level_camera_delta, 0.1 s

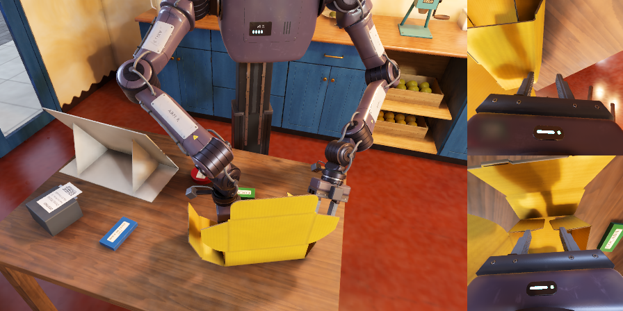R -20 755 593, 0 100 -1, -12 1 99, 58. L 260 749 613, -25 81 -53, 93 36 12, 45. Base. Camera 844, 0 63 77, 100 -1 0

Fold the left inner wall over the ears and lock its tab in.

R498513507501500500501 L462500496499501508501 B500500500
